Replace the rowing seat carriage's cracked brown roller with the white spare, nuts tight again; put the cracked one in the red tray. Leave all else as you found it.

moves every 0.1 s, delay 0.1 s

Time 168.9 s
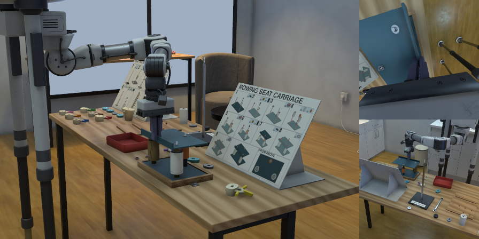C513 R484602628501600500413501450005e479536717

R501485500
R500489500
R500495500
hold
hold
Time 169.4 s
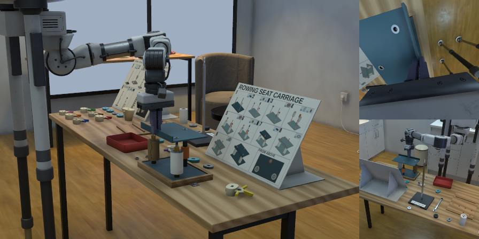C513 R484597628501600500413501450005e478533717

R503491493500500498500
R506485484
R511487472501500499500
R514495463
R515499458
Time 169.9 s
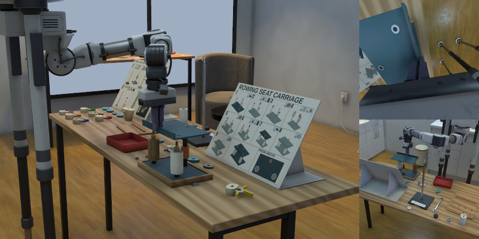C513 R487593619501600501413501450005e481531706

R515499458
R515499458
R516499457
R516499457
R516499458
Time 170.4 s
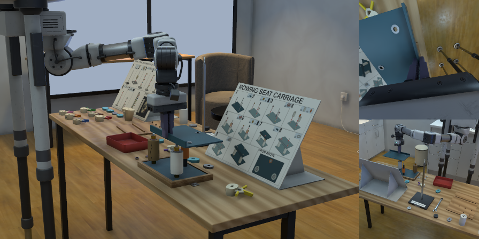C513 R496593597501600501413501450005e481533683

R515499458
R515499457
R516501457
R516504458
R514513462
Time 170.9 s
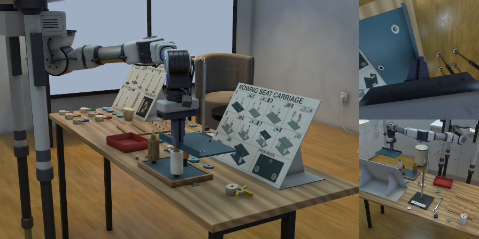C513 R503594577501600500413501450005e477535663

R512523466
R510533476
R506539486
R503543494
R501543498
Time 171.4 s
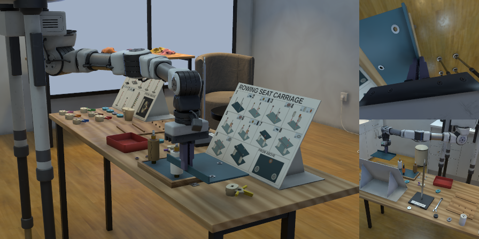C513 R508607562501600500413501450005e468545642

R501542500
R501538500501500499500
R500529500
R500518500
R501512501
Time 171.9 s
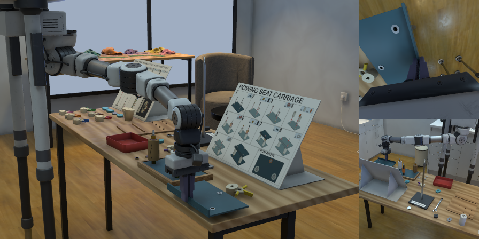C513 R509628561501600501413501450005e464556639

R500509500
R500505500
hold
hold
R500499500
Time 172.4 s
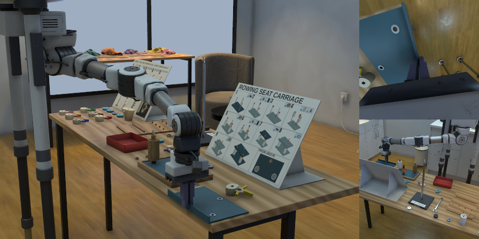C513 R509632561502600501413502450005e463558638

hold
hold
hold
R500498500
hold
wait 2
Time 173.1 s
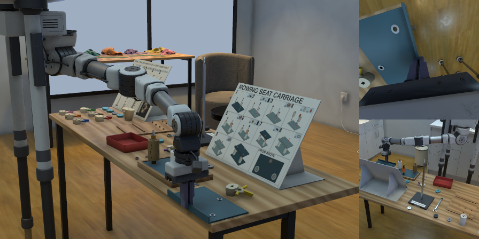C513 R509632561502600501413502450005e464558638

R500500500500500500519
hold
hold
hold
hold
hold
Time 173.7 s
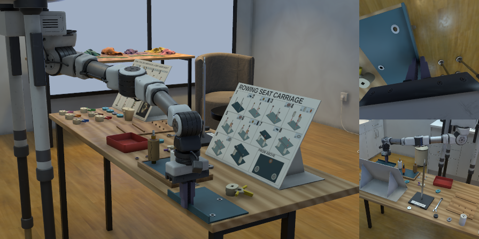C513 R509632561501600500413501450023e464558638

R500498500
R500488500
R500475500
R500461500
R500452501
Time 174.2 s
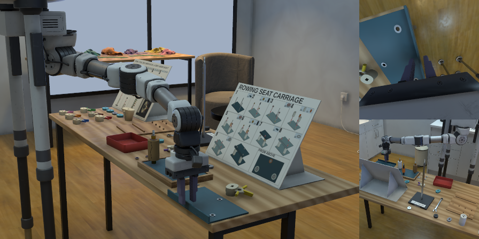C513 R509627561502600500413502450024e465555639

R500447503500500501500
R497448508
R494454520499500501500
R490463532
R487478543
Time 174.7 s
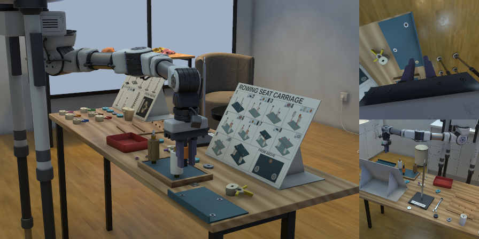C513 R507601565501600500413501450024e471541648

R484489548
R484497551
R484500552
R483501552
R483501552500500501503
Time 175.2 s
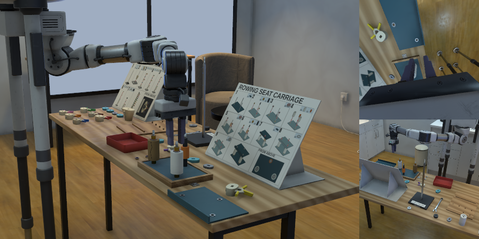C513 R500595590501600499413501450024e481534678

R484501551
R484501551
R483501551
R483501552
R483501552
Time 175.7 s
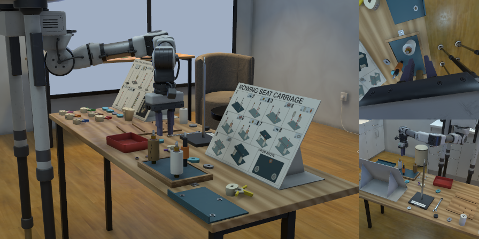C513 R491595617501600499413501450027e481532706

R484500551
R484500549e482501548
R485501545
R489501534
R493500522
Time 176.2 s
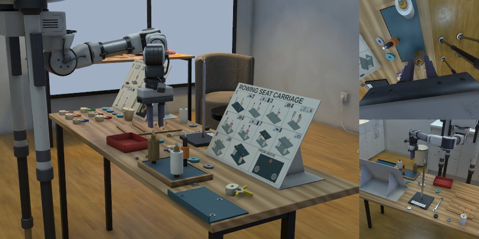C513 R482595643501600499413501450027e472531732

R497500510
R499501503
hold
hold
hold
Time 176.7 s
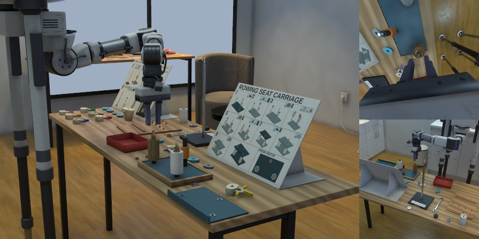C513 R481596649500600500413500450027e469531738

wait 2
R500509500
R500519500
R500522500
R500519500
R500515500
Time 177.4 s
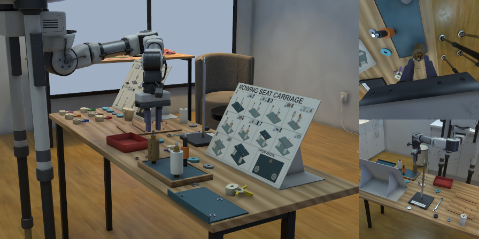C513 R481602649500600500413500450027e470534737

R500511500
R500506500
hold
hold
R500500500500500500482
hold
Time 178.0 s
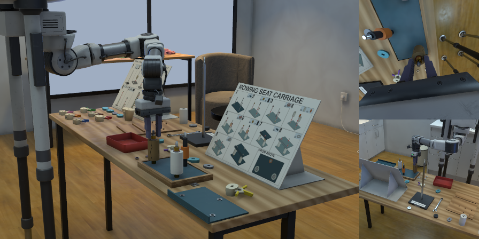C513 R481607649500600500413500450027e470536737

hold
hold
hold
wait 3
R499496500
R499491500
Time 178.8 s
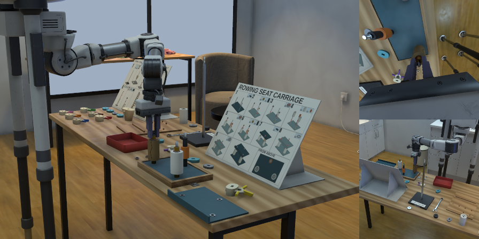C513 R481607649500600500413500450015e470536737

R499485500
R500482500
R500482500
R500485500
R500491500
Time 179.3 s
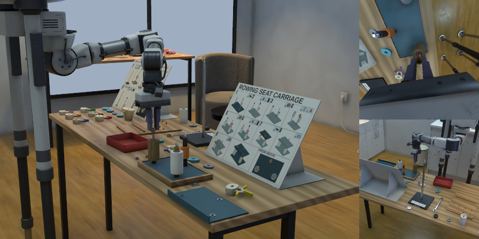C513 R481599649500600500413500450015e469531738

hold
hold
hold
R497493508
R494487518
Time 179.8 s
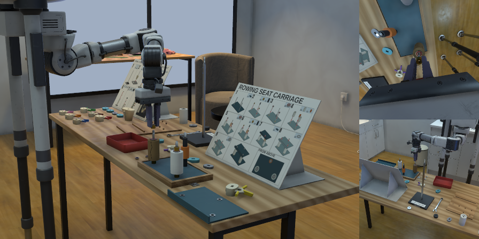C513 R480596650500600500413500450015e468531739

R489489532
R485497543
R483500550e461505546
R482502551
R483508549
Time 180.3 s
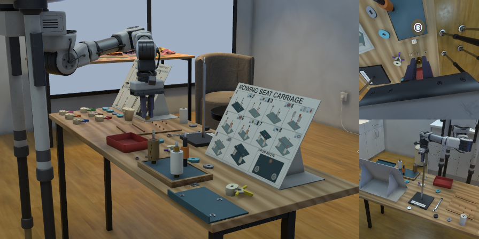C513 R474594669501600499413500450015e456530755

R484517545
R488530535
R492542524
R496549512
R498551504500500500500
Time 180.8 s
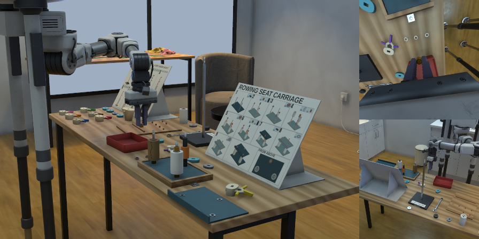C513 R467611688500600500413500450015e436539771

R499548500e504529500
R500542499
R500530499
R500519500
R500513500
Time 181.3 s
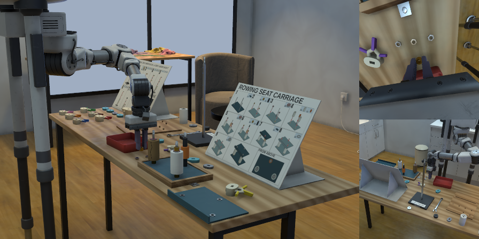C513 R467630688500600500413500450015e438550770

R500511499
R500507500
R500502500
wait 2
R500500500
hold
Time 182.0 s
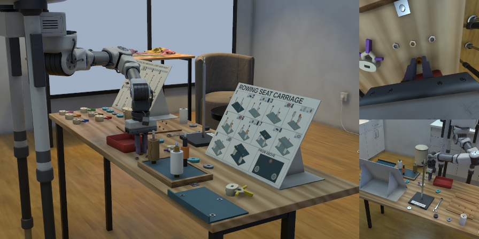C513 R467633688500600500413500450015e438552770

hold
hold
R500500500500500500512
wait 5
R500495500
R500484501
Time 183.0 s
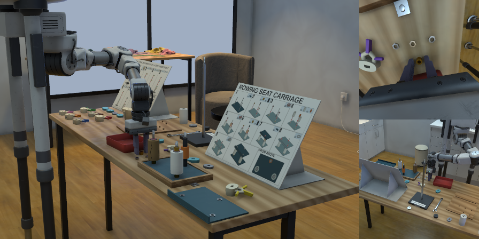C513 R467633688500600500413500450027e438552770

R500470501
R500457501
R500449500
R501446499
R503448493
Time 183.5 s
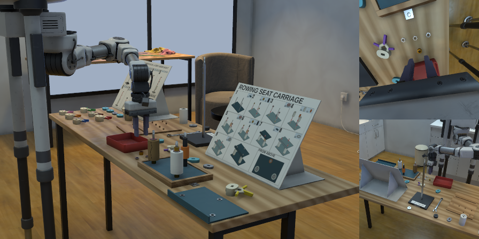C513 R467613688501600500413500450027e436542771

R506453482
R511462470500500500503
R515476459
R517489451500500501505
R517496448e549498454
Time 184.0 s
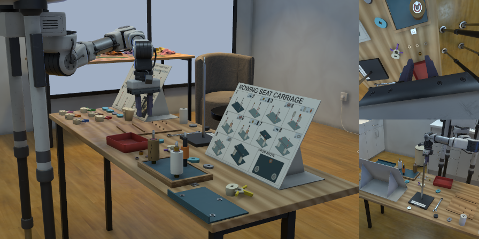C513 R473593671500600500413500450032e452529758

R517500448500500500500
R517504450
R515511458
R509523476
R503530492
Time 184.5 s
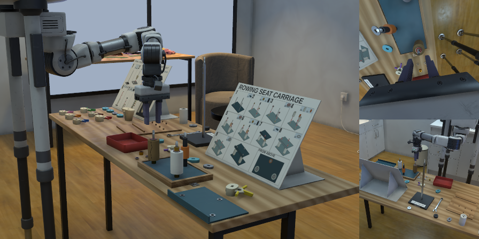C513 R480596649500600500413500450032e468530739

R500528500
R499521500
R500515500
R500510500
R500505500
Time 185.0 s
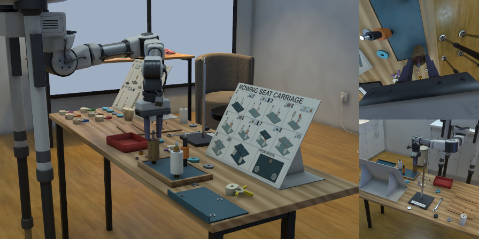C513 R481608649500600500413500450032e470536737

hold
hold
R500500500500500500484
hold
hold
hold
